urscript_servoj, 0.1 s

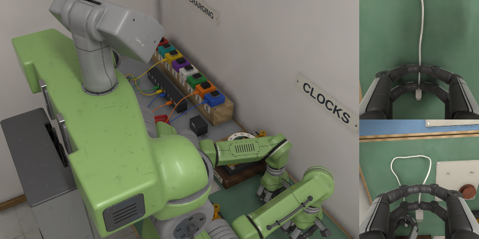R joints 1 -10 58 60 128 138 -52, 501 -205 898, -1 1 -100, -100 3 1, 0, tips 18 -4 130, 18 5 131, -18 7 129, -18 -7 129. L joints -21 31 7 51 156 104 166, 572 -27 800, 0 -15 -99, -100 3 0, 0, tips 18 6 132, 18 -6 133, -18 -8 130, -18 8 130. Torso joints 757. Base. Camera -126 -585 1966, 36 64 -68, 87 -50 -1
servoj([0.0208, -0.1797, 1.0176, 1.0405, 2.2304, 2.4102, -0.9093]) # right
rq_move(255) # right
set_thumb([0.018, -0.004, 0.130]) # right
set_index([0.018, 0.005, 0.131]) # right
set_middle([-0.018, 0.007, 0.129]) # right
set_ring([-0.018, -0.007, 0.129]) # right
servoj([-0.3620, 0.5486, 0.1155, 0.8944, 2.7141, 1.8199, 2.8963]) # left
rq_move(255) # left
set_thumb([0.018, 0.006, 0.132]) # left
set_index([0.018, -0.006, 0.133]) # left
set_middle([-0.018, -0.008, 0.130]) # left
set_ring([-0.018, 0.008, 0.130]) # left
set_torso([0.757])
set_base([0.000, 0.000, 0.0000])

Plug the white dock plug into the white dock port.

servoj([0.0208, -0.1810, 1.0185, 1.0414, 2.2302, 2.4106, -0.9096]) # right
rq_move(254) # right
set_thumb([0.018, 0.019, 0.109]) # right
set_index([0.018, -0.029, 0.096]) # right
set_middle([-0.018, -0.025, 0.099]) # right
set_ring([-0.018, 0.025, 0.099]) # right
servoj([-0.3609, 0.5261, 0.1543, 0.9313, 2.6788, 1.8940, 2.8628]) # left
rq_move(254) # left
set_thumb([0.018, 0.000, 0.128]) # left
set_index([0.018, 0.003, 0.127]) # left
set_middle([-0.018, -0.003, 0.128]) # left
set_ring([-0.018, 0.004, 0.128]) # left
set_base([0.000, 0.000, -0.0002])
